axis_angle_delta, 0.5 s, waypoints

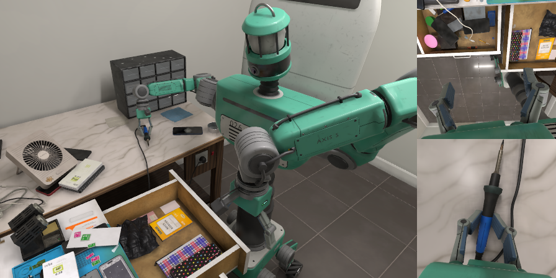R 135 -632 16, 18 31 -93, 86 -51 0, 20. L 458 234 296, 0 0 -100, 0 -100 0, 116. Base. Camera 835 458 824, -61 -56 -55, -69 73 2

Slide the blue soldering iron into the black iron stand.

right position: 0.6 0.4 2.6; rotation: -0.32 0.17 -0.93 0.8; gripper: 0.0
left position: 0.0 0.0 0.0
base: 0.0 0.0 0.0
